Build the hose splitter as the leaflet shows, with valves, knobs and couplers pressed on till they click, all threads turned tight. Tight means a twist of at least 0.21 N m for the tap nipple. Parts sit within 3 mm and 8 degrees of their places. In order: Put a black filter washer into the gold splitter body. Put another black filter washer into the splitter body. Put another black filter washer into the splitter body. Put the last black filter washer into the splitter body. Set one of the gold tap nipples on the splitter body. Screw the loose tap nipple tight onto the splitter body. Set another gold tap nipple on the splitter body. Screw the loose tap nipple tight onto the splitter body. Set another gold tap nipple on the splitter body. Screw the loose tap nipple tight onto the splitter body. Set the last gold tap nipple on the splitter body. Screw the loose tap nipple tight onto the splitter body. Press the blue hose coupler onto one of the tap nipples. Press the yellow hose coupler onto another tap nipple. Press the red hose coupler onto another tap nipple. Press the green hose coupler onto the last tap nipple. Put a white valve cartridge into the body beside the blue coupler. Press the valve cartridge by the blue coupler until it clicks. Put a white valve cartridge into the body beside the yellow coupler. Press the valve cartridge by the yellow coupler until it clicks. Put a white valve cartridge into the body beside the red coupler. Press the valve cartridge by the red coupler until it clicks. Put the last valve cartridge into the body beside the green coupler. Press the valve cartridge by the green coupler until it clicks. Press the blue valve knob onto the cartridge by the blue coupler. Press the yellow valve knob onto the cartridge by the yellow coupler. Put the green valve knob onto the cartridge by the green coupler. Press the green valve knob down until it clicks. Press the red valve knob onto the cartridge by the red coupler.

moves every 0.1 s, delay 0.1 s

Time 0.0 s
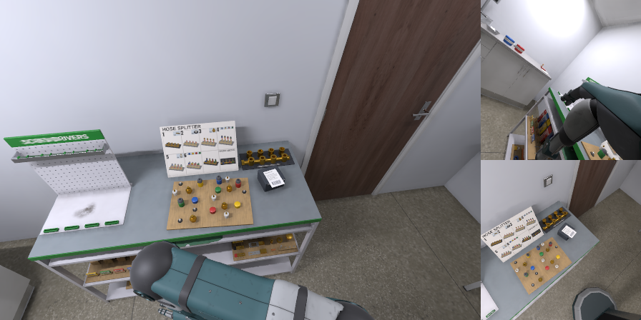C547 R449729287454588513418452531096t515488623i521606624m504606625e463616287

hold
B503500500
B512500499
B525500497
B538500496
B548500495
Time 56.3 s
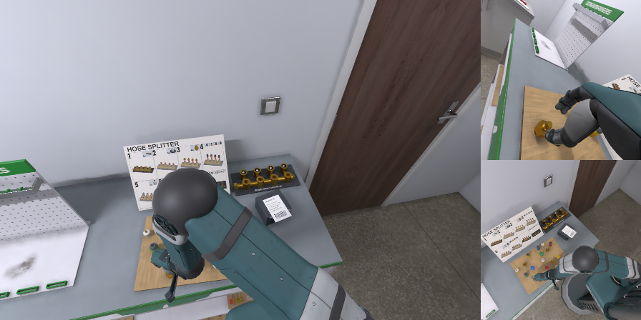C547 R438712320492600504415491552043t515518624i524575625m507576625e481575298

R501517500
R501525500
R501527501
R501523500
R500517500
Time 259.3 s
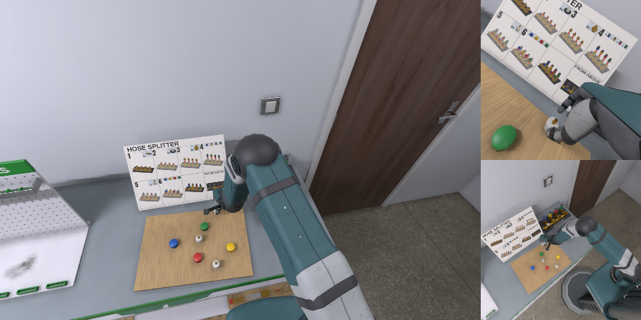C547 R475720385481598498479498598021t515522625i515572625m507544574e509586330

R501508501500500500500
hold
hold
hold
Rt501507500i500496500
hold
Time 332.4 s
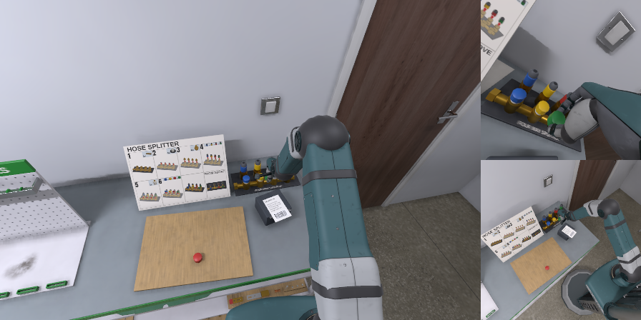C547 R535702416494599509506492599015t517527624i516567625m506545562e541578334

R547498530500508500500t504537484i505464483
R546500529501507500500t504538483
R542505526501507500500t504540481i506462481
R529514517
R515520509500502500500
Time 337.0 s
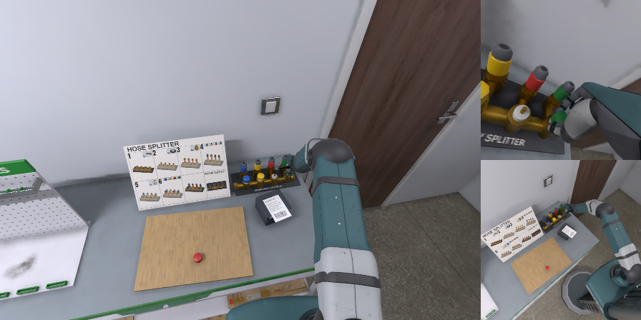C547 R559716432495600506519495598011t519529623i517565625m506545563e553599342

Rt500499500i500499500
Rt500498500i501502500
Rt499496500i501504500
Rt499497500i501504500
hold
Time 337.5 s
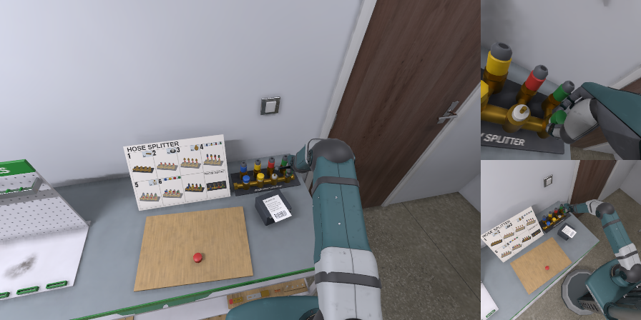C547 R559716432495600506519495598016t520526624i517568625m506545563e553600342

hold
Rt499497500i499499500m500499502
R500499500t498497500i499500500m500499506
Rt497498500i498501500
Rm500500506
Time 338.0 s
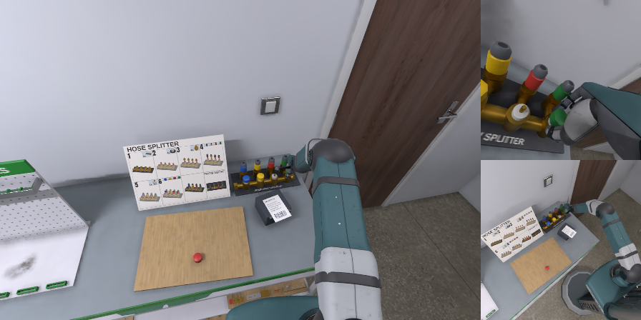C547 R560716432495600506519495598020t518522624i517570625m506544565e553600342

Rm500500504
R500497500m500500504
R500491500m500500503
R500485500
R500483500i499501500
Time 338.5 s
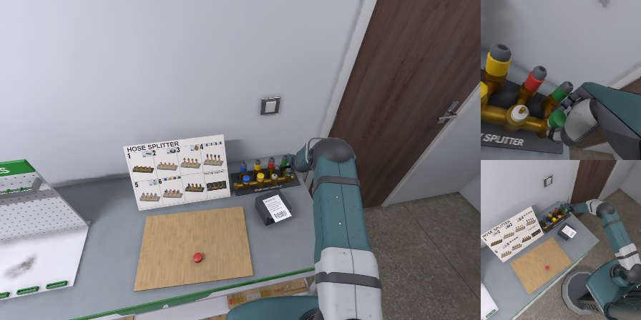C547 R560715432495600506519495598021t516521624i516571625m506544573e553598342

R500486499499500500500t499500501m500500501
R500491499497500500500
R500495499496500500500
hold
hold
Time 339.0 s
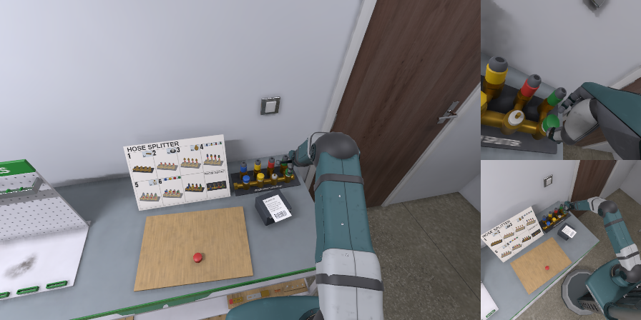C547 R560709432495600503519498598022t515521625i515572625m506544574e553593341

hold
hold
hold
R500501500
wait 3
Rt500506500i500496501
hold
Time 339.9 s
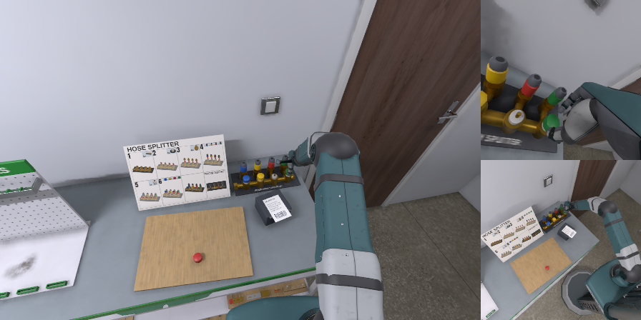C547 R560709432495600503519498598022t515522625i515572625m506544574e553594341

Rt500506500i500495500
Rt500505500i501492500
Rt500505500
Rt500505500i501493500
Rt499505500i500493500
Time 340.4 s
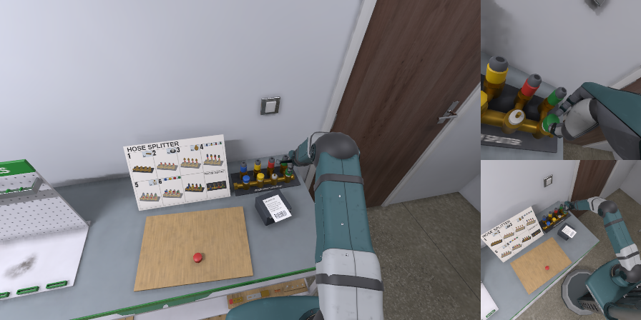C547 R560709432495600503519498598008t516531625i516563626m506544574e553594341

Rt499505500i500493500
Rt500505500i501493500
Rt500506499i501493499
Rt500506500
Rt500505500
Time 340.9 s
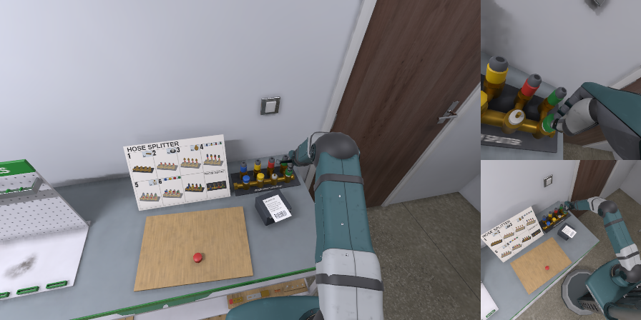C547 R560709432495600503519498598000t515538624i517553626m506544574e553594341

Rt500502500
Rt501511496i502487496m500500499
Rt501505498i501493498m500500497
Rt501504498i501494498
Rt500503499i500498499m500500497
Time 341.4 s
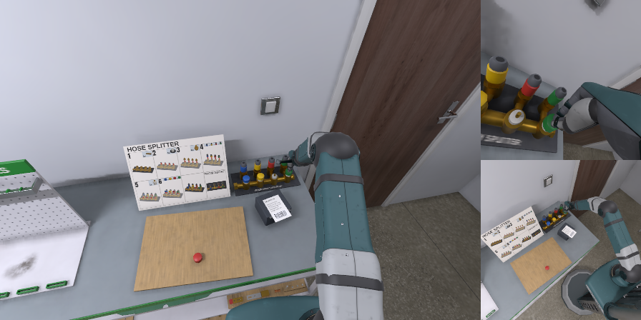C547 R560709432495600503519498598000t515540625i517550625m506544572e553594341

Ri501500500m500500499
Rt500504499i500501500m500500501
R500503500t500504499
R500509500m500500502
R500514500t500503499i500501500m500500502
R500517500t501510497i501493498m500500501
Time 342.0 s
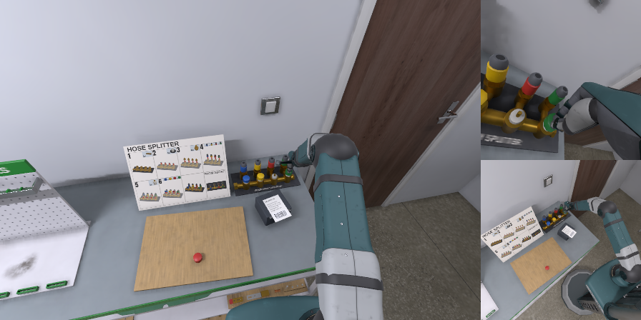C547 R560710432495600503519498598000t515538625i517549625m506544572e553595341

R500520500t501511497m500500499
R500520500
hold
Rt501512497i501493498
hold
hold
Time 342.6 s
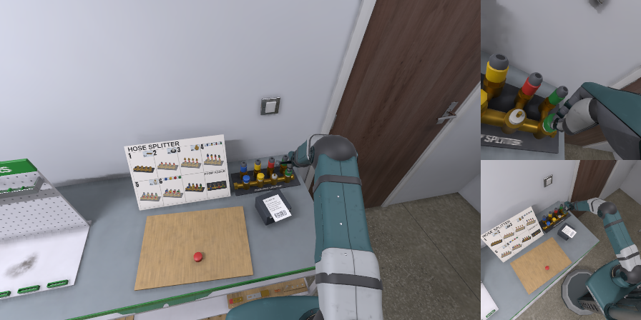C547 R560710434495600503519498598000t514537625i517548625m507544572e553596343

R500520500m500500499
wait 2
R500513500
R500506500
R500499501
R500493500
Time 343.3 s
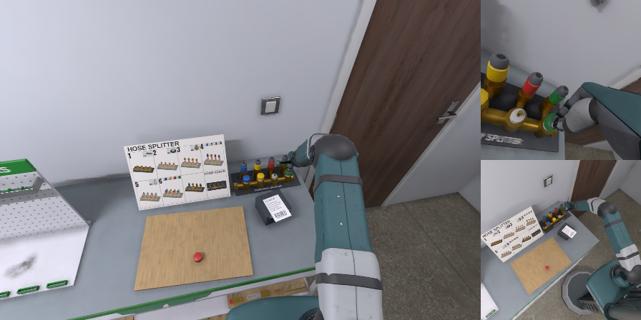C547 R560710432495600502519499598000t514538625i517548624m507544571e553595342

R500493500
R500496500t501505499i500503501m500500501
Rm500500502
Rm500500503
Rt501510497i500494498m500500502
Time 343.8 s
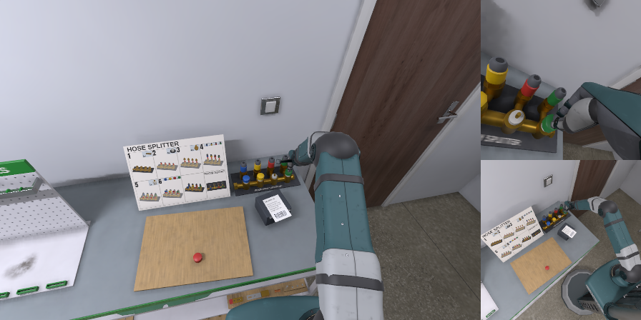C547 R559708432495600503519498598000t514539625i517551625m507544572e553593341

Rt501512496i501491497m500500499
hold
R500500500t502503498i501499499m500500499
Rt501487500i499515501m500500501
Rt501477500i498524501m500500502
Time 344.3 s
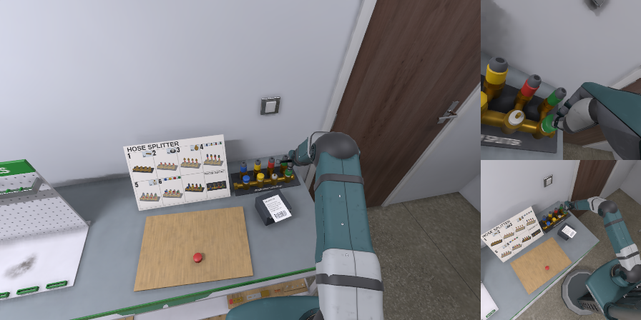C547 R559708432495600503519498598000t514540625i517551625m507544572e553593340

Ri498525500
Ri499515499
hold
hold
Ri500499500
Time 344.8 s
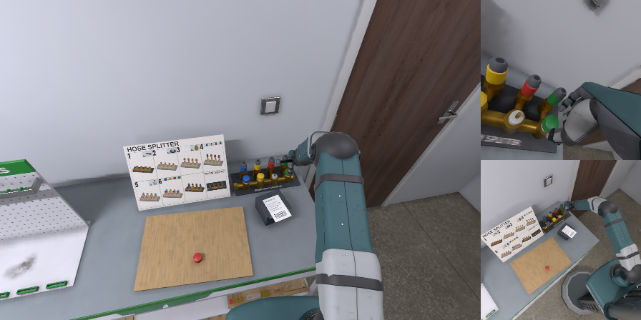C547 R559708432495600503519498598027t515518625i515576626m507544574e553593341

Ri500499500
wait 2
R500504499502500500500
R500509499504500500500
R500514499
R500516500
R500511500
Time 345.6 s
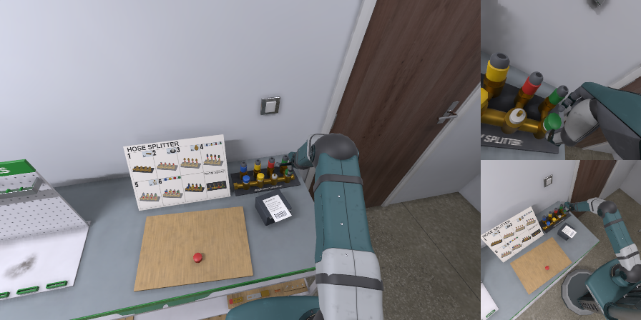C547 R559712432495600506519495598028t515517625i515576626m507544574e553597342

hold
R500500500
hold
Rt500506500i500494500
hold
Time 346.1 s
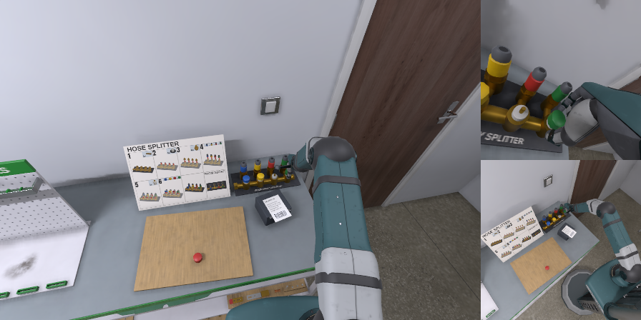C547 R559715432495600506519495598028t515517625i515576626m507544574e553598342

Rt500506500i500494500
Rt500505500i500499500
Rt500505500
Rt500505500
Rt500501499i500497499
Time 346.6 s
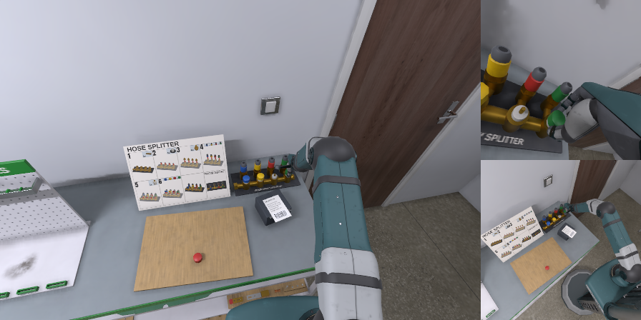C547 R559715432495600506519495598017t515526625i515572626m507544574e553598342

Rt501516495i502481495m500500499
Rt503531488i505466488m500500497
Rt505541481i507458480
Rm500500497
Rt505540481m500500497
Ri507459480m500500497
R501499500m500500497
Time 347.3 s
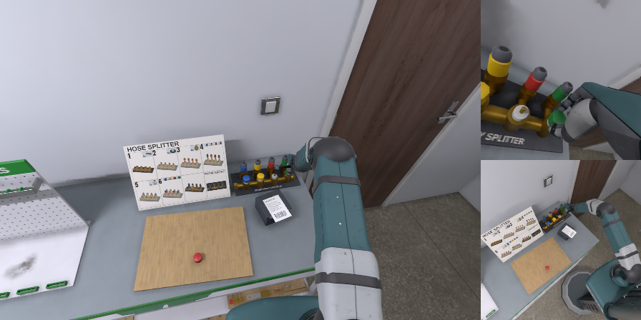C547 R559715432495600506519495598013t516529624i516569625m507544570e553598342

hold
Rm500500497
R501498500
R501497500m500500497
hold
hold
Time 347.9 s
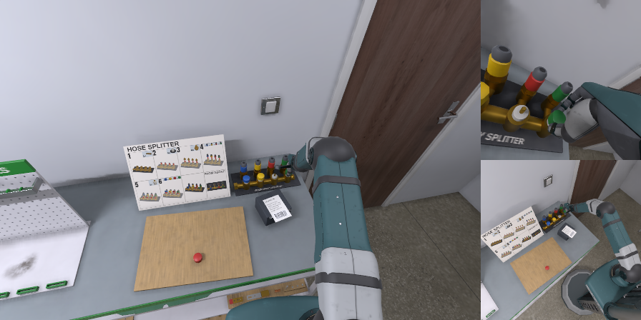C547 R559715432495600506519495598013t516529624i515569625m507544564e553598342

R501499500t501521493i503477493
R501501500t499500500i500499500m500500501
Rt500498500i500502500
Rt500497500i500504500
Rt500497500i500503500
hold
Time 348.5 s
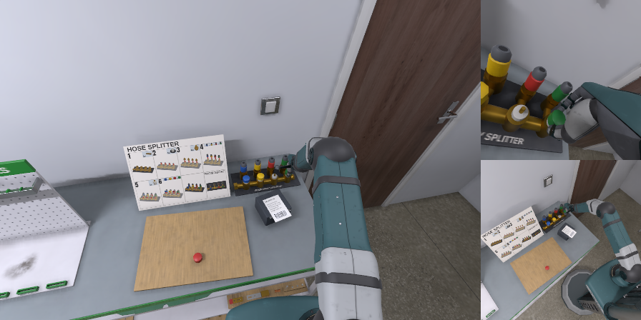C547 R560715432495600506519495598018t516525624i515572625m507544565e553598342

Ri500499500
Rt500497500i500498500m500500504
Rm500500506
Rm500500506
Rm500500504
hold
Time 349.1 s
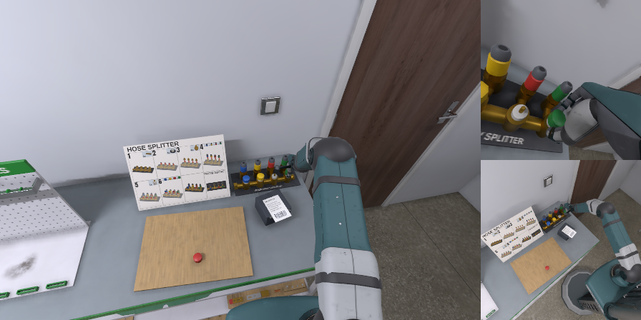C547 R560715432495600506519495598022t516521624i515572626m507544571e553598342

hold
R500487500t500497500i500503500m500500501
R498473498m500500502
R490464490500499500500i500503500
R481467480500497500500
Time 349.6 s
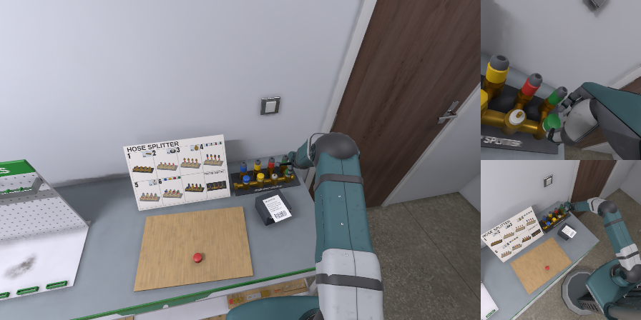C547 R558706430495600506519495598026t516519624i515575626m507544574e552590339

R471481472500496500500
R464496465500495501500t500499500
R460504462500495501500
R460504462500494501500
R460504462500493501500
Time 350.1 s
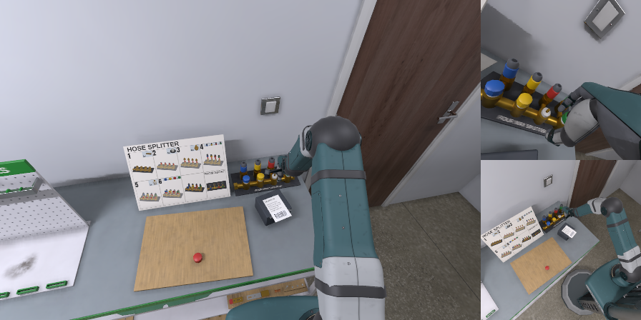C547 R542702415494600507511494599027t516518624i515576626m507544574e546579335

R459505461500493501500
R459506461500493501500
R459505462500493501500
R459505462500492501500
R458505461500491501500
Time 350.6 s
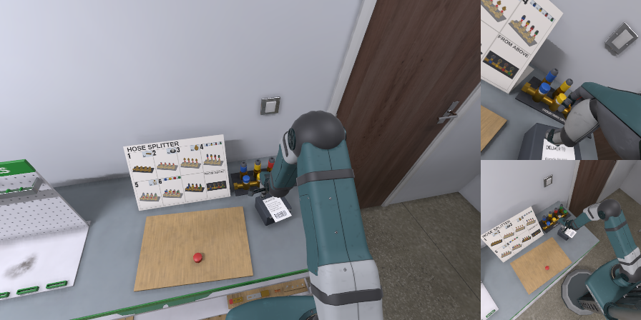C547 R522705395491599507498493600027t516518624i515576626m507544574e536573331

R458505461500491501500
R459505461500491501500
R459505461500490501500
R458505461499490501500
R458505461499489501500
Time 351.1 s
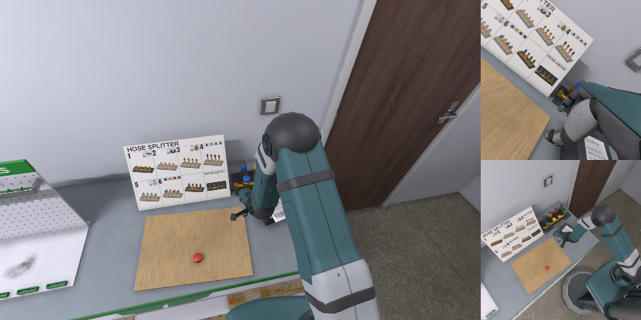C547 R500707373489599505479492598027t516518624i515576626m507544574e521571326

R459505461500489502500
R459505461500489502500
R458505461500488501500
R458504460500487501500
R458504460499487501500
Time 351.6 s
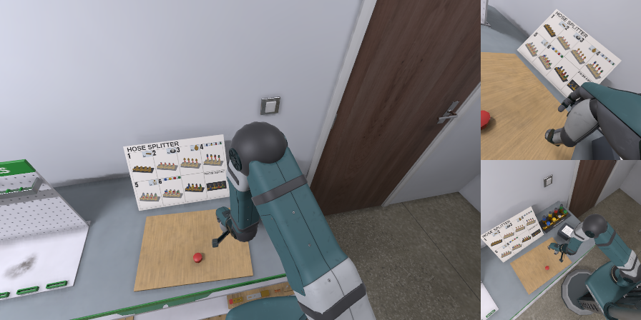C547 R481710355486599503461492592027t516518624i515576626m507544574e509572322

R459504461499488502500
R460505462500488502500
R466504467500489501500
R475503475499492501500
R486501486499496501500
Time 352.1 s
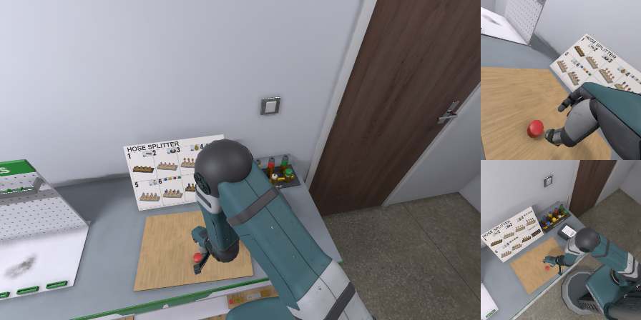C547 R463712337484599500443491582027t516518624i515576626m507544574e495575313

R494500494
hold
hold
hold
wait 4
R501509501
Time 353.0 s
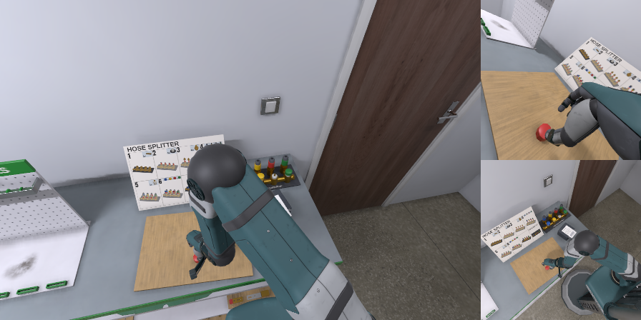C547 R460712335484599499442491581027t516518624i515576626m507544574e492575311

R501520501
R502529501
R502531501
R502526500500500500500
R501518500
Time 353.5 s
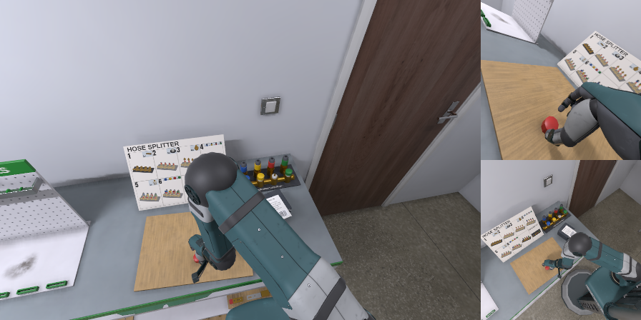C547 R461722335484599499442491581027t516518624i515576626m507544574e488585315

R500509500
R501504500
hold
hold
Rt500505500i500494500
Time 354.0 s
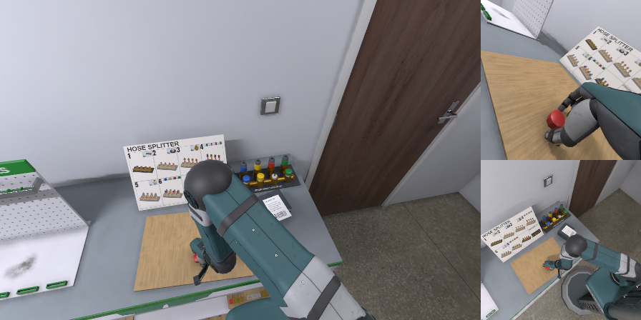C547 R461727335484599499442491581027t516518624i515576626m507544574e487590317

hold
Ri500494500
Rt500504500i500494500
Rt499504500i499494500
Rt499500500i500498499
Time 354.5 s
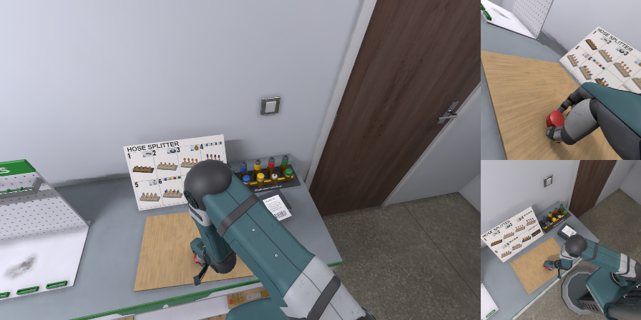C547 R461727335484599499442491581018t516523624i515569626m507544574e487590317

Rt501515496i503483495m500500499
Rt503531489i505469487m500500497
Rt505542481i507461480
Rt505540482m500500497
Rt508539483i501462480m500500497
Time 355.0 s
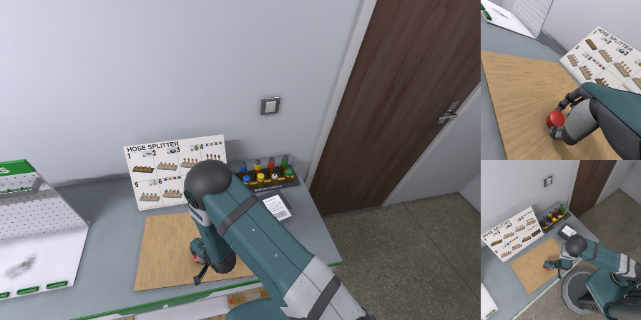C547 R461727335484599499442491581014t511526623i519566625m507544571e487590317

Rt510539483m500500497
Rt511539482i506462480m500500497
R500497500
R500485501m500500497
R503473503500501500500
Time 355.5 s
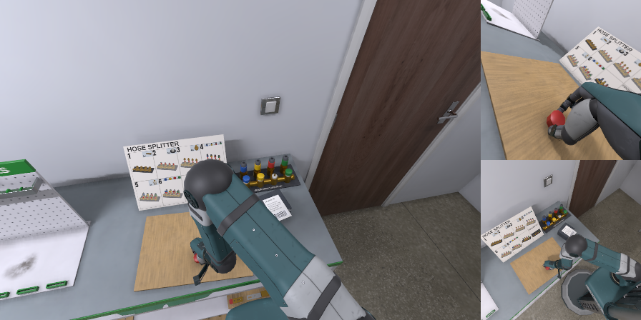C547 R461725335484599499442491581014t516526624i516566625m507544566e488588316

R513469514500505500500i507462481m500500497
R525473527500509500500
R532480537500512500500
R536487541500514500500m500501499
R538490543500514500500
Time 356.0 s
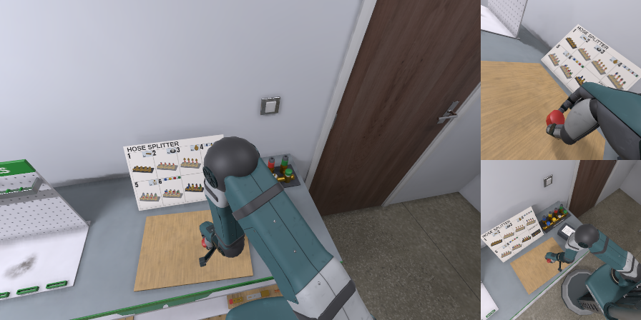C547 R473713349484599502456491589014t518526624i515566625m507544563e501576319

R539491543500514500500
R539491544500513499500
R539491544500512499500
R539490544501512500500t503539482
R540490543501512500500
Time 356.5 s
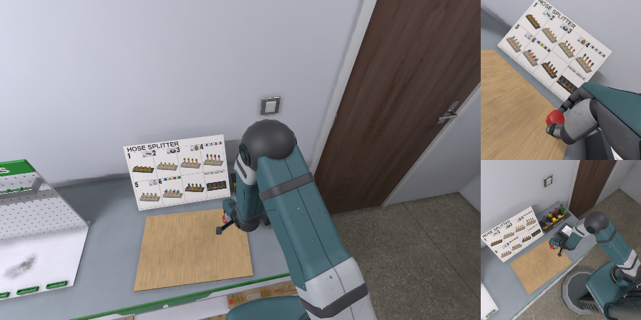C547 R490709369485599504476492597015t518526624i515566625m507545563e513573325

R540490543500511500500
R540491543500511499500
R540491543500510500500
R540491543501510500500
R540490543501509500500t502539482
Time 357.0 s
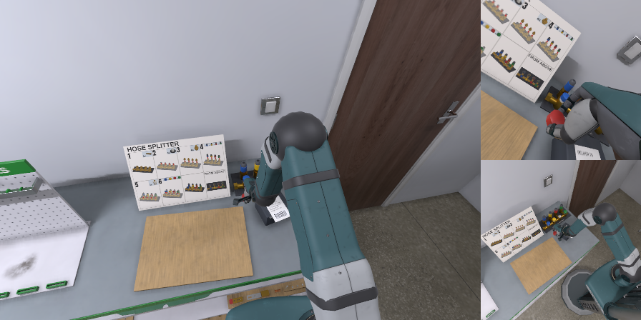C547 R509704391486599507495492600015t518526624i515566625m507545563e527572329

R539490542500509499500
R539490543500508500500
R539491542500508500500
R540491542500507500500
R539493541501507500500
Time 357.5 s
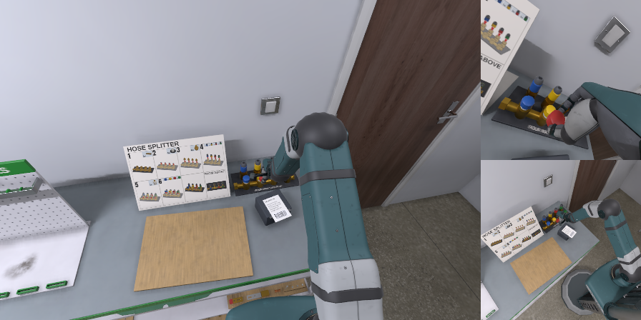C547 R529699413487599509510492599015t517526624i515566625m507545563e538575332

R534504537501506500500
R528516530501505500500
R518525518
R509526508
R503517501
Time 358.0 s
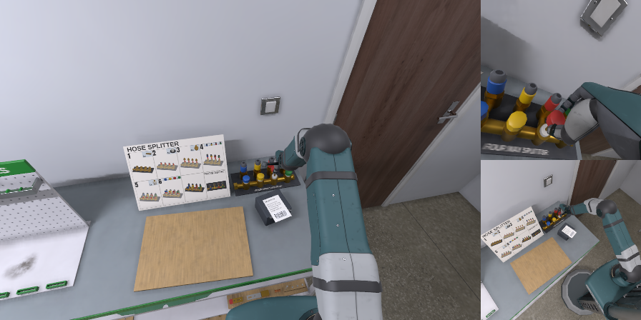C547 R542705428488599511519492598015t516526624i515566625m507545563e545586338

R501507500
R500501500500500500500
hold
hold
Rt503539482i508461480
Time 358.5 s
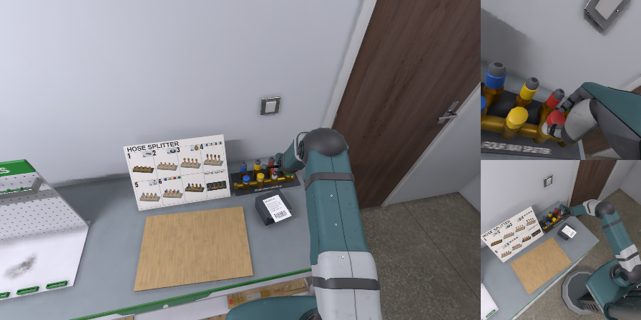C547 R542708429488599511519492598015t516526624i515566625m507545563e546590340

hold
hold
R501506500
R502511500
R502513500
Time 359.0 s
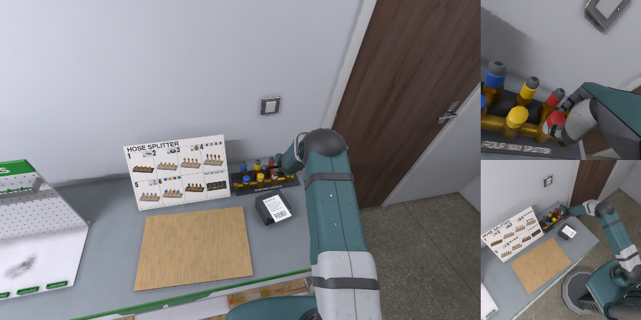C547 R543710429488599511519492598015t515526624i515566625m507545563e546590340

R501510501
hold
R500503499
hold
hold
